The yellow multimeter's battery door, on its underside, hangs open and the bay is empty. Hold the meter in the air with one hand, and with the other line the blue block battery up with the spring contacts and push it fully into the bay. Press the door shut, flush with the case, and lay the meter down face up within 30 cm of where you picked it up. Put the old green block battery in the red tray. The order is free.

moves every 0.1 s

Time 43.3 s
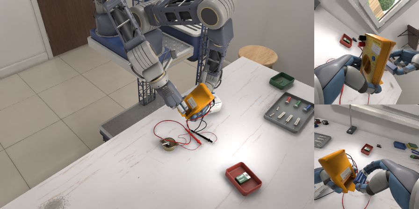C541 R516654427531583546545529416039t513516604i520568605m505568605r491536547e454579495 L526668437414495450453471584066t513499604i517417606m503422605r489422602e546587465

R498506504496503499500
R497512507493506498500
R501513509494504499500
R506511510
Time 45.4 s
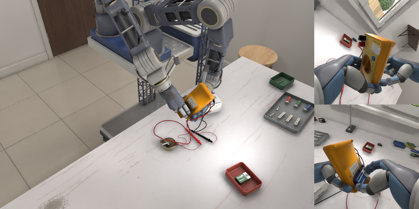C541 R520664434535586538542522412039t513516604i519568605m505568605r491537547e453577496 L526668437414495450453471584066t513499604i517417606m503422605r489422602e546587465

R503500505502501497500
R504501505502501496500
R505502506502501496500
R507502507502501497500 Lt501463494i501511502r501507501
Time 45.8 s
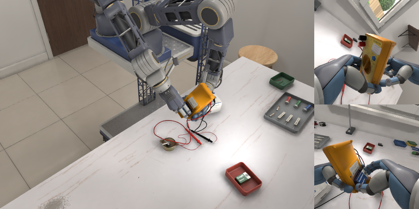C541 R521665434539583539541522411039t512516604i519568605m504568605r491537547e451578496 L526668437414495450453471583066t512499604i517417606m503422605r489422602e546587465

R508501507502500497500 L497498500499500500500
R509501508
R509501508
R509500508
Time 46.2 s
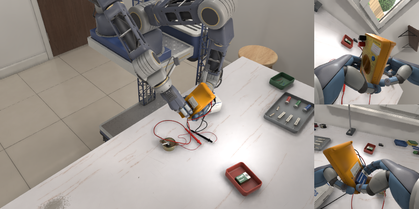C541 R522665435542582540541522411039t510516604i519568605m504568605r491537547e451579495 L527668437414495449452472583066t511498604i517417606m503421605r490421603e547587466

hold
Lm500512500r500507501
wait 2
R504501506503501496500t507532489
R502501505505503493500 Lt504464494r500506500
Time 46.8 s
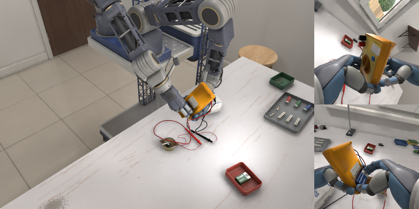C541 R522665435545580540540523411039t510516604i519568605m504568605r491537547e450579495 L527668438414495449452472583066t511498604i517417606m503421605r490421603e547588466

R501501504505503492500 L495498498
R501501503505503492500
R500501503507503490500
R499502502509503487500
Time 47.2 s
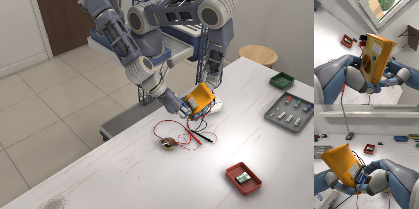C541 R521665435557570544538525411039t511516604i520568605m504568605r491537547e443584493 L526668437414495449453472583066t512498604i518416606m503421605r489422603e546587466

R499503503510503486500
R500503504510503486500
R501502505509502487500
R502503506507501490500
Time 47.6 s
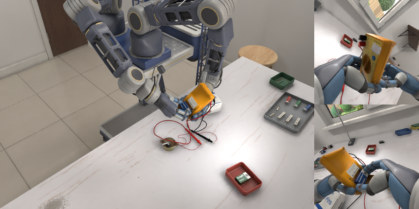C541 R521666435570552549539529413039t512516604i520568605m505568605r491537547e433593489 L526668437414495450453472583066t513498604i518416606m503422605r489422603e546587465

R502502505505500494500t507532489i498483496
R503501505503500497500
R503500505501500498500
hold
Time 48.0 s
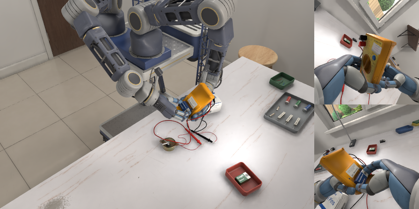C541 R521666435572547550540529413039t512516604i519568605m504568605r491537547e431597489 L526668437414495450453472584066t512498604i518416606m503422605r489422603e546587465

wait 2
Rt503517497i500491499m500490498
Rt499500500i500499500m500499500
Rt500498500i500502500m500502500
Rt500496500i500504500m500504500
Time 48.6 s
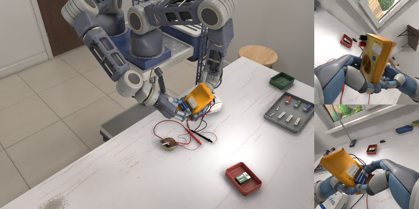C541 R521666435572547550541529413042t511515604i519570605m504570605r491537547e431597489 L526668437414495450453472584066t512498604i518416606m503421606r489421603e546587465

Rt501487500i500508500m500509500r500499502
Rt502486500i500508500m501509500r500499504
Rt502486500i500503500m501504500r500499504
Rt502488500i501497500m501496500r500499505
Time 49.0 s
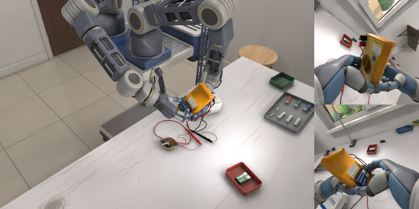C541 R521666435572547550541530414059t512507604i519578605m505579605r491535550e431597489 L526668437414495450453472584066t511498604i518417606m503421606r489421603e546588465

R501500503t502491499m500495500r500499504
R500499502r500499504
R499498501t502492499 Lt505463494i499512502r500507501
R497497499t502492500
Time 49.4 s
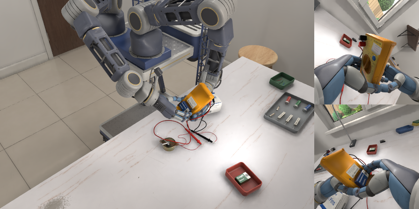C541 R520666435572547550541530414057t513505604i520574605m505574605r491534555e431597488 L526668437414495450453472584067t513499604i517417606m503422606r489422603e546587465

R496496498
R495495498 Lt502463494r500505500
R494495497t499502500
R494495497t498506500
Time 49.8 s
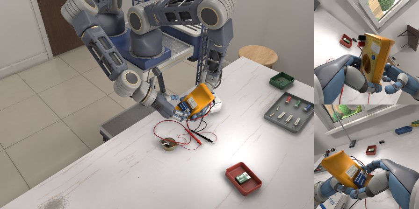C541 R518664433572547550541530414063t514498604i520574605m505574605r491534555e430596489 L526668437414495450453472584066t514498604i516417605m503422606r489422603e546587465

R496495497501497501500t498506500 Lt500463494
R498494498503490503500t499504500
R500494498504484504500
R500494498505483505500
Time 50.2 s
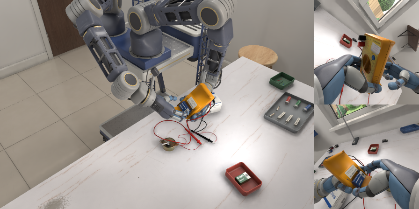C541 R517662432564547561550534421057t513504604i520574605m505574605r491534555e436598488 L526668437414495450453472584066t513498604i516417605m503422606r489422603e546587465

R499495501505487504500
R498496506502493502500
R498498508
R499498506500500500500 Lt500463494i501512502r501505500
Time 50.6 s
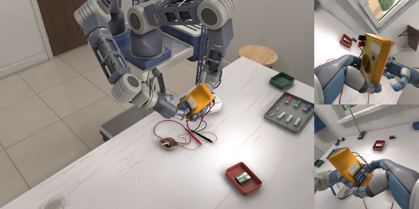C541 R516661433554547570558539429057t513505604i520574605m505574605r491534555e441601487 L525668437414495450453472584066t513498604i516417605m503422606r489422603e546587465

hold
hold
hold
R502501502500500502500
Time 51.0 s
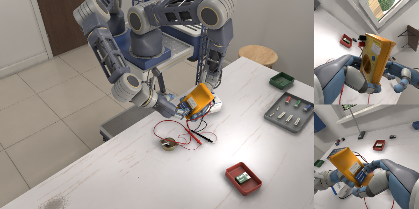C541 R516661434554547570558540429057t513505604i520574605m505574605r491534555e441600487 L526668437414495450453472584066t512498604i517417606m503421606r490421603e546587465

R503503503501499504500
R503503505
R503503506500500501500
R503502506
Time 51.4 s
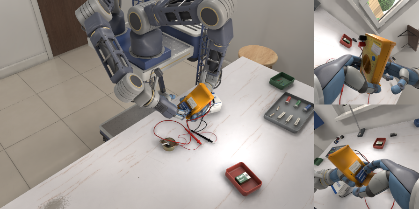C541 R517663435552548571557542429057t513505604i520574605m505574605r491534555e443600487 L526668437414495450453472584066t512498604i517418606m503421606r490421603e546587465

R504502506
R503501506
hold
Ri499499500
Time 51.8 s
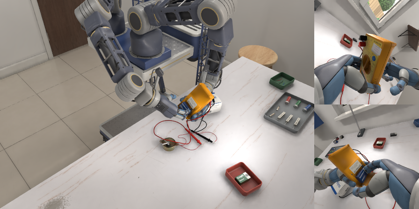C541 R517663436553548570556542429057t513505604i520574605m505575605r491534555e442599487 L526668437414495449453472583066t511498604i517418606m503421606r490421603e546587465

hold
R502500504i499498500m500498501
hold
R501500503 Lt504463494m500513499r500507501
R498497500500499498500
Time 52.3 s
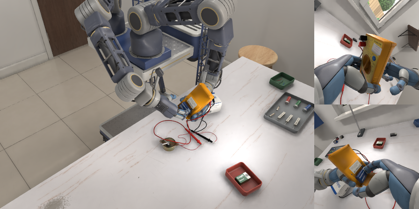C541 R517663436553548570556542429056t513505604i519573605m505574605r491534555e442599487 L526668437414495449453472583066t511498604i517418606m503421606r489421603e546587465

R496495496499499497500i501500500
R498497493499500497500 Lr500505500
R502500492500500499500i500501500
R505502497i500501500m500501499
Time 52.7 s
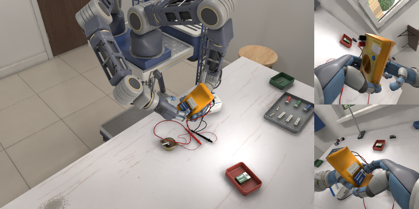C541 R517663433554547570558540429056t513505604i520573605m505573606r491534555e443603487 L526668437414495450453472584066t513498604i517417605m502421606r489422603e546587465

R505502502
R503502506
R501501506
R500500506
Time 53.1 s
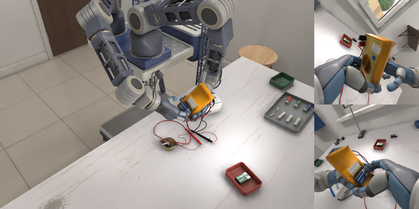C541 R518664434553547570558540429056t513505604i520574605m505574605r491534555e443603487 L525668437414495450453472584066t513498604i517417605m502422606r489422603e546587465

R500499507
R501499508
R502500508m500497501 Lt501463494i501511502m501512499r500506500
Ri500498500m500496501
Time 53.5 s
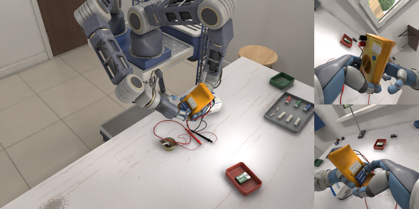C541 R518664436554547570558539428059t513505604i520576605m505578605r491534555e442601487 L526668437414495450453472583066t512498604i517418606m502422605r489422603e546587465

R502500506m500495501
Rm500493500
Ri500496500m500492500
Rm500491500
Ri500495501m500491500
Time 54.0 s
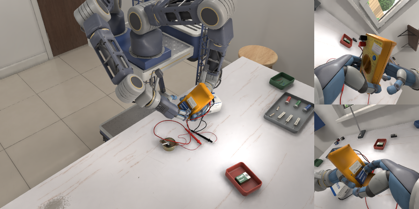C541 R518664436554548569558539428059t513505604i520576605m505578605r491534555e441600487 L526668437414495450453472584066t512498604i517418606m503422605r489422603e546587465

R501499504i500495501m500490500
R497495503502499500500i500495501m500490500
R492491502503499500500i500495500m500489500
R489489504i500494500m500488499
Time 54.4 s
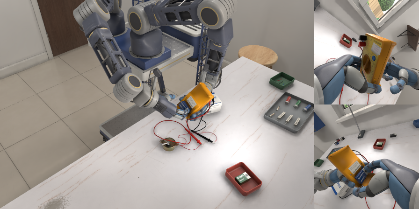C541 R516662435554546570557541429060t513505604i520576605m505578606r491534555e441600487 L525667437414495450453472584066t512499604i518418606m503422605r489422603e546587465

R489490509i500493500m500487499
R492493514i500492500m500485498
R496497518i500491500m500483498
R502501519i500490500m500481498 Lt505462494i499517502m501510499r501504500
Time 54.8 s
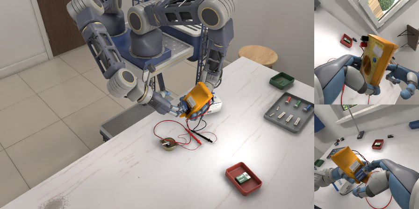C541 R512660437556547568556540427062t513505604i520577605m505580605r491534555e436595489 L526668438413495450454472584066t507500604i518420606m503423605r489422603e547588466

R508504519i500489500m500480498
R511506519i500488500m500479498
R512506519m500478497
R511506519i499486500m500475497
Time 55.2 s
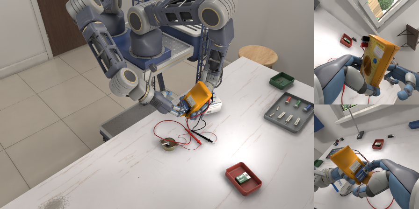C541 R514661438556548567555539426063t513505604i520579605m505582605r491534555e435594489 L526668439413495451454472584066t507501604i518422607m503424605r490423603e547588466

R510506519i499484500m500473497
Ri499482501m500471497
R505502516i499479501m500468496
Ri499478500m500467495 Lr500504500
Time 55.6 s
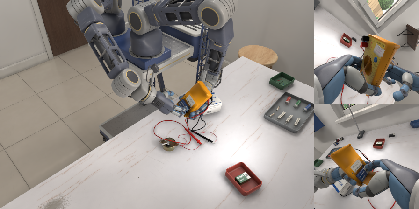C541 R515662439556548567555539426065t513505604i520581605m505584605r491534555e436594489 L525667439413495451454471584066t509502604i517422607m503425605r490424603e547588466

Ri499476500m500465494
Ri499475499m500463493
Ri499474499m499462493
Ri498473498m499463492
Ri498473498
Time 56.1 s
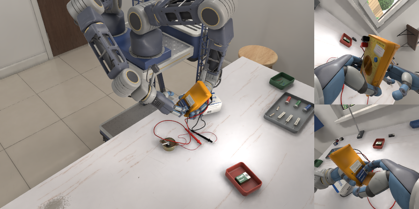C541 R515662439556548567555539426063t512505604i520579605m505581605r491534555e436594489 L525667439413494451454471584066t510503604i517423607m503425605r489425603e547588466

Ri498472498m499464491
R503501518503495499500i498472497
R502503522503497497500i498471497m500464490
R502504524503497496500i499470496
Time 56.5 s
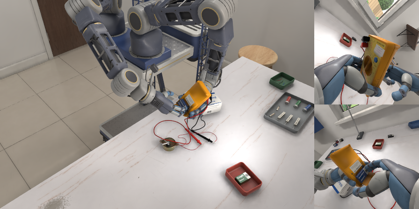C541 R515663440558548566554538425062t512505604i520578605m505581605r491534555e434594489 L525667439413494451455471584066t509503604i517424607m503426605r489425603e547588466

R502503523503496497500i498469496 Lt505458495r500501500
R504502522i498468496
Ri497467495
hold
Ri497466495
